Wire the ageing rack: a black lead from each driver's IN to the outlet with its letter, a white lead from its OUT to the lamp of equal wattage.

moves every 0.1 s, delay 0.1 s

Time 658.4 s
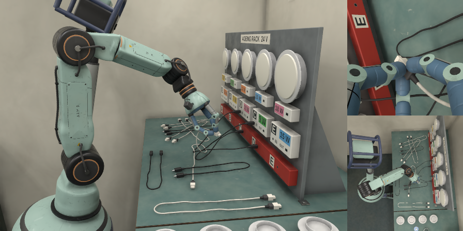C517 R533581468553579470446559560006t500492642i512503643m488504643e430505443

R513497529496473497500
R515497530495473497500
R519498531494474496500t500500499
R522499531493474495500i479498488m521498488
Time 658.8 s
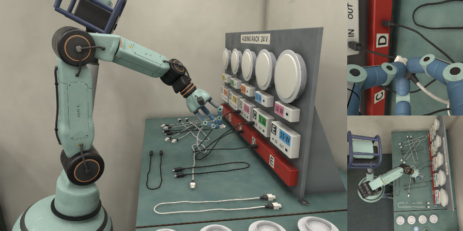C517 R541580484566574491429566525006t500492642i512503643m488504643e431505442

R527500530492476495500
R532500528493479495500t500500501
R533501521495487496500
R531500513498494497500
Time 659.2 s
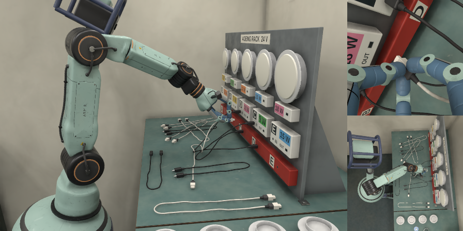C517 R551580496572570504430572498006t500492641i512504643m488504643e437506447

R526499507500498498500
R518500503500501498500m521497488
R509500501
hold
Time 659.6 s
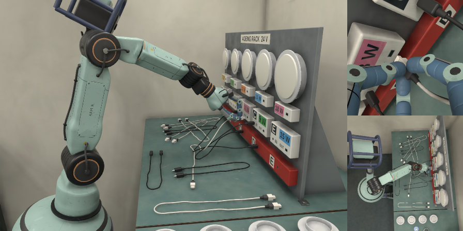C517 R561580500573568505432573495006t500492642i512504643m488504643e445508452

hold
hold
R501499501501500499500
R502499501501501498500
R504499501
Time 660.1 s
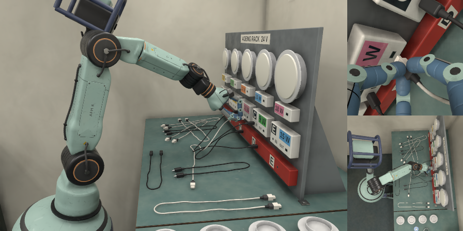C517 R562580500574567505433574496006t500492642i512504643m488504643e446508452

R505500501
R505500500t500499500i479499488
R504500500
R504501500
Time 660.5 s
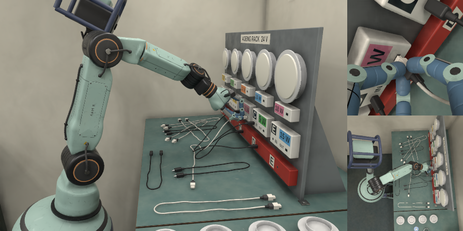C517 R564580500575566505434575497006t500492642i512504644m488504643e447508453

R504501500i479498489
Ri480498489m520498489
Rt500505497i484493491m515494491
hold
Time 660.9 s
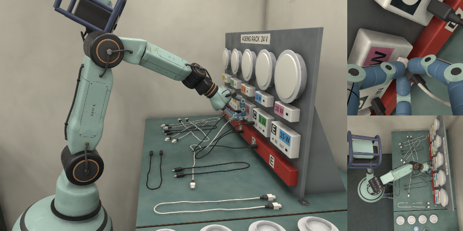C517 R564580500575566505434575497007t500491642i512505644m488505643e448509453

hold
Rt500502499
R504501500t500507496i477491485m522491486
R507502500t500508495i476491484m523491485
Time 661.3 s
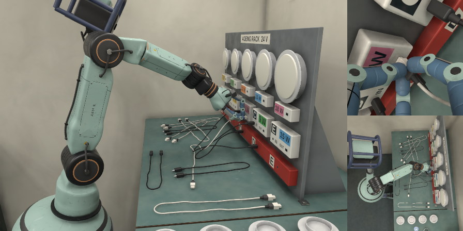C517 R564580500575566505434575497005t500493641i512504643m488504643e448509454

R508502500i475491483m523490484
R508502500t500508495
R507502500m524490484
R508502500
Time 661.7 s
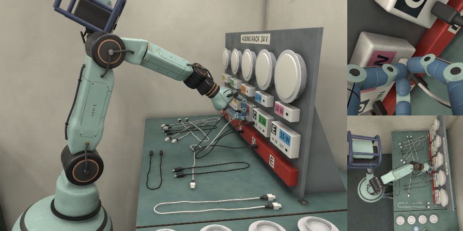C517 R566580500575566505434575497005t500494640i512504643m488504643e449509454

Rt500507496
Rt500507495i476489483m523489484
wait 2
R505503499t500506497i477490485m521490486
R503502499t500504498i478491486m520490487
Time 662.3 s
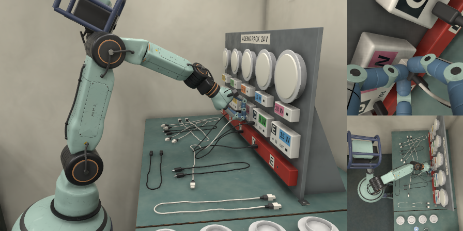C517 R566580500575566505434575497004t500496639i513504643m488505643e449509454

R500502499i479492487m519491488
R498501499t500504498i480492488
R499501499500500500500i481493488m518493489
Ri481494489
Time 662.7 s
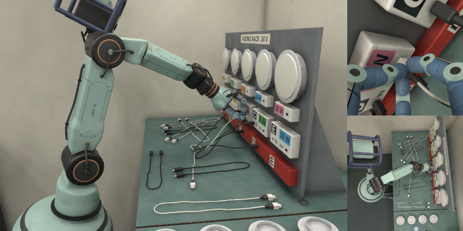C517 R565580500575566505434575497005t500494640i512503643m488503643e448509454

Rm518494490
Ri482494489
Rt500504498i486495493m514496493
Rt500501499i495498498m505498498
Rt500499500i501501500m499500500
Rt500497500i503502500m497502500
R500500500t500495501i504503500m496503500
Rt500487504i507507501m494507501
R500500500t500485505i506507502m493508502
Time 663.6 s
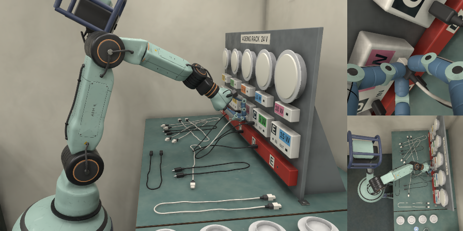C517 R565580500575566505434575497011t500491640i515504644m485504644e448509454

Rm495506502
Rt500492503i502503502
R500498500t500492504i501502501
R499498500t500491504m500501501
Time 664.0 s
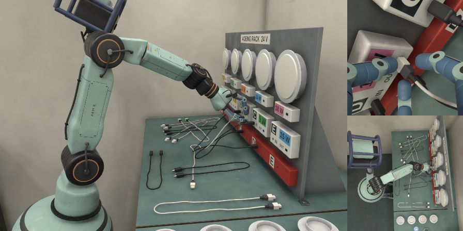C517 R565580500575566505434575497028t500481644i521511646m479511646e448509453

Rt500490504
Rt500489504
Rt500489504
Rt500488504
R501499500t500497503i496498500m504498500
R494495500501500500500t500502500i494497498m506496498
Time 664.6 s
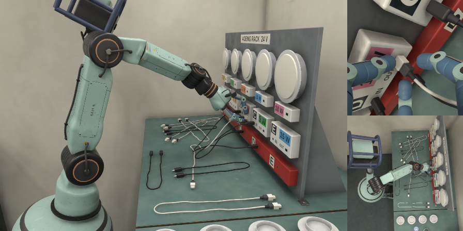C517 R564580500575566505434575497031t500479646i521512646m479512647e447508453

R485490500502500500500t500510496i486492493m515491493
R474486499504503500500t500520490i478488487m522487487
R467482498507508501500t500515493i484491491m517491491
R459479496510513502500t500495503i506503504m495503504
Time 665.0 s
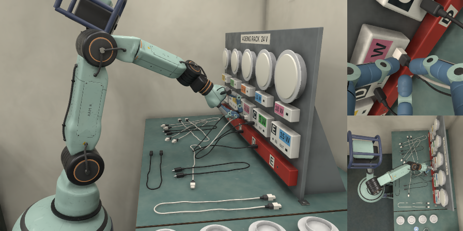C517 R556575499575566505434575502000t500491641i506503639m494503640e439506448

R453478493513516503500t500488506i511507508m488507507
R452481489514519504500m489507506
R454486485514522505500
R460493482512525506500
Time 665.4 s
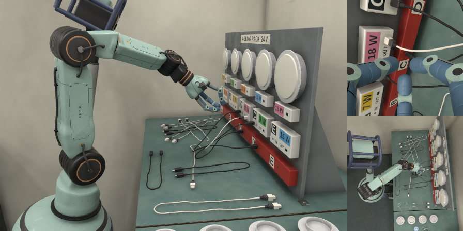C517 R536566495572569499435568533021t500481646i516509646m484509646e427506435

R466500479510526507500
R473507478506526507500
R478511476503527507500
R483516476500528507500
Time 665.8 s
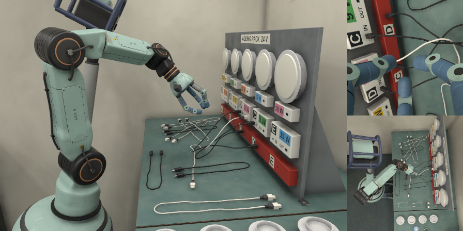C517 R522567484562576482448557564024t500480647i517510647m483510646e425506431

R487519476498528507500
R491521476495527506500
R493523476492526506500
R495524478491524506500
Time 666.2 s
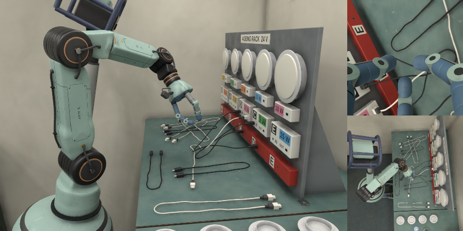C517 R516575472543579456473557578024t500480647i517510647m483510646e432506440

R496522480490522506500
R497519483490518505500
R497517487492514504500
R496514489494509503500
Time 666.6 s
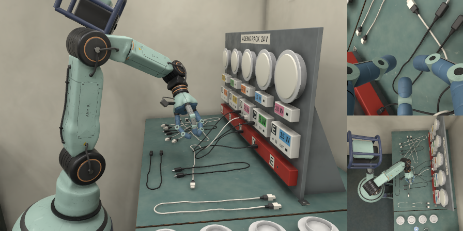C517 R514584463520574435492567574024t500480647i517510647m483510646e442507450

R495511491496505503500
R496506495498502502500
hold
hold
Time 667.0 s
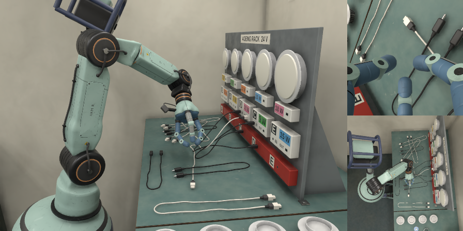C517 R512588460513571430495571571024t500480647i517510647m483510646e444507451

hold
R500498500
R500493500e499494501
R499485500e498486502
R499478500e497480502
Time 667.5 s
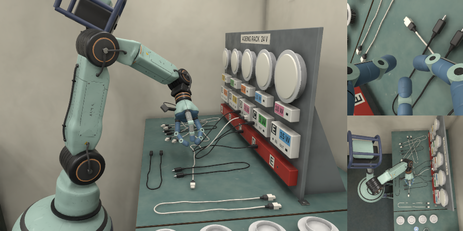C517 R513587460513571431495570571024t500480647i517510647m483510646e444507451

R499473500e495478502
R500474500e496478502
R500477500e497479503
R500480500e498479504
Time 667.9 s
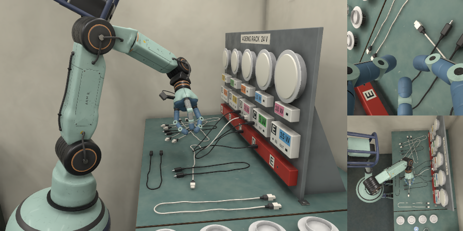C517 R512574460513571431495570571024t500480647i517510647m483510646e441495452

R501481500e499478504
R501481500e499479504
R501482500e499479504
R501485500e501480504
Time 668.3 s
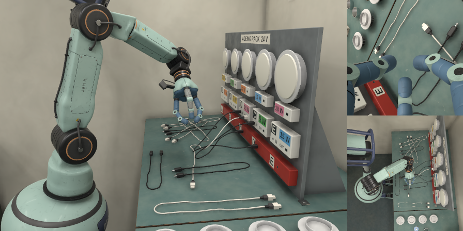C517 R512566460513571430495570571024t500480647i517510647m483510646e441488453

R501490500e502483504
hold
hold
hold
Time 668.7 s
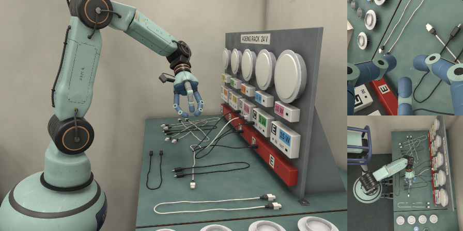C517 R513562460513571430495571571024t500480647i517510647m483510646e441481455

hold
hold
B500501500
B500503500
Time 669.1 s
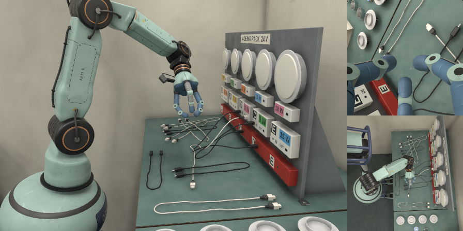C517 R513562460513571431495570571024t500480647i517510647m483510646e441481455

B500508500
B500513500
B500518500
B500522500
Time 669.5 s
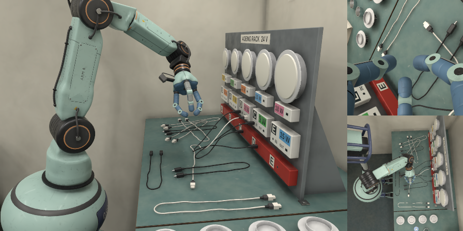C517 R512562464513571431495570571024t500480647i517510647m483510646e441481458

B500526500
B500529500
B500532500
B500534500
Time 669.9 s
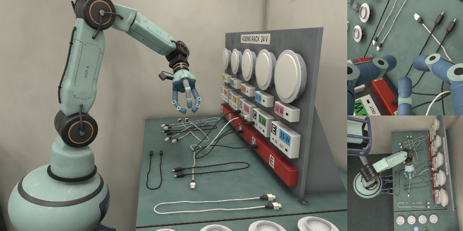C517 R511562476513571431495570571024t500480647i517510647m483510646e440481469

B500536500
B500536500
B500536500
B500536500
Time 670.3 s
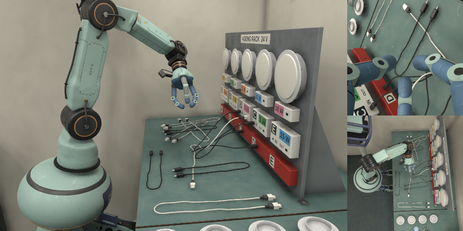C517 R510562492513571431495570571024t500480647i517510647m483510646e439481485

B500535500
B500532500
B500530500
B500527500
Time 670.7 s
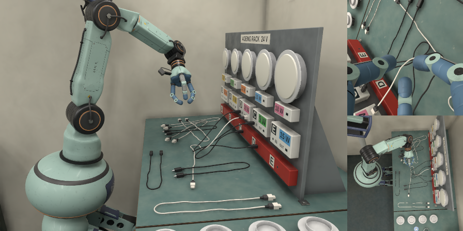C517 R509562507513571430495571571024t500480647i517510647m483510646e438481500

B500523500
B500519500
B500515500
B500510500
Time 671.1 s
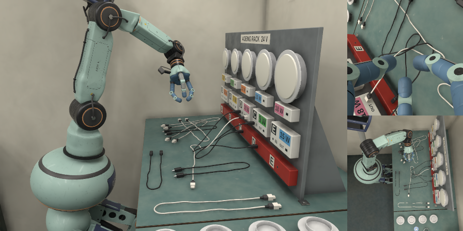C517 R508562517513571430495571571024t500480647i517510647m483510646e437481511

hold
hold
hold
hold
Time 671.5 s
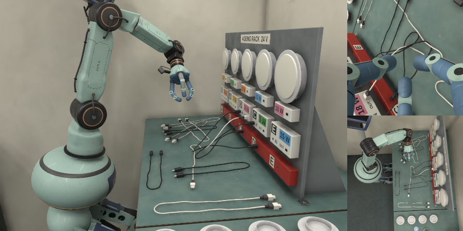C517 R508562518513571431495570571024t500480647i517510647m483510646e437481513

hold
hold
R500501498
R500504492499502501500
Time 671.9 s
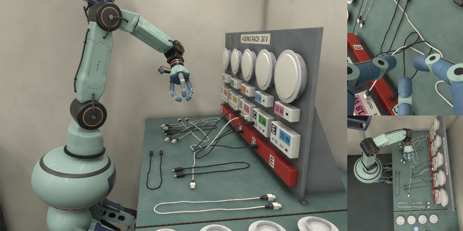C517 R508562518513571431495570571024t500480647i517510647m483510646e437481513

R499508484497505503500
R497511476497509504500
R494513469498514503500
R491512462499519502500
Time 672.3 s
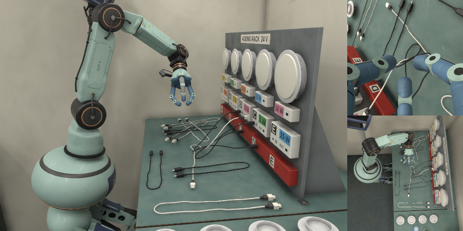C517 R507567508500568427501573568024t500480647i517510647m483510646e440482514

R489510458499522502500
R489509458500525501500
R490507460501526499500
R493505462501526498500
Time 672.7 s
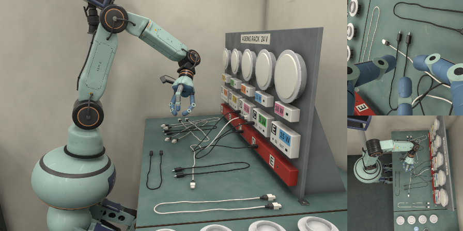C517 R502571489473569433525573564024t500480647i517510647m483510646e446484512

R496506463501527497500
R500507465501526496500
R503508466500526496500
R508510466500526495500
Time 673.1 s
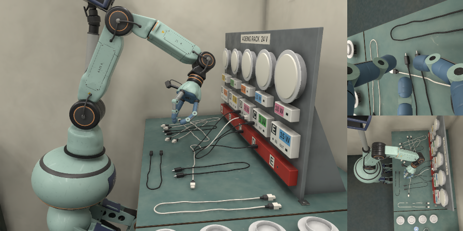C517 R501574475454572447550570552024t500480647i517510647m483510646e452487509

R513514465501525495500
R517520464501525495500
R521526463501525495500
R521533468502520496500
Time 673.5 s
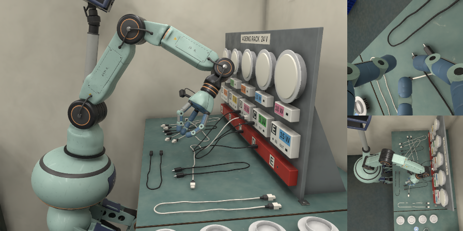C517 R508581461442576470571565528024t500480647i517510647m483510646e465495501

R517537474502516498500
R510536482502510501500
R503532490502504504500
R499525495501501504500
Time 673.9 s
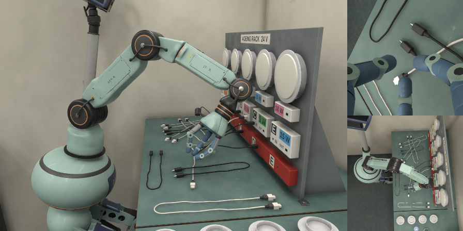C517 R514598451436576486574565515024t500480647i517510647m483510646e481511488

R497517498501500503500
R498508500
R499503500
hold
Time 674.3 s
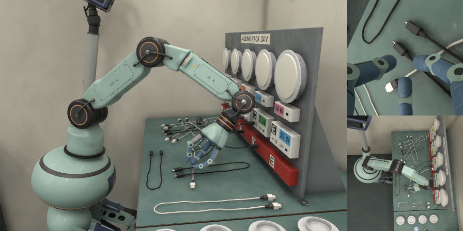C517 R513603450434574487573567515024t500480647i517510647m483510646e483514487

hold
R496502499
R491504498
R488506497
R487507497500499500500
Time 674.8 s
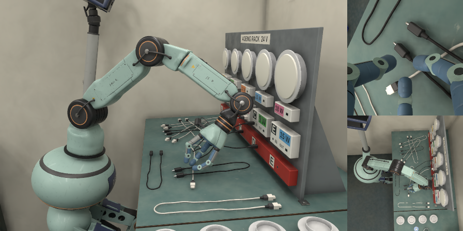C517 R510604449435574486573567515024t500480647i517510647m483510646e482513487

R487507497
R487506497
R488506498
R490506498
